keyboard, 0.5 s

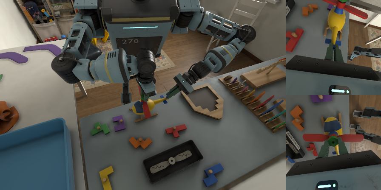R 20 541 422, 0 100 0, -41 0 91, 28. L 160 599 479, -71 64 -29, -37 0 93, 6. Base. Camera 686, 2 78 62, 100 -2 0

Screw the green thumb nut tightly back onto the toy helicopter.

R> z16 L> x6
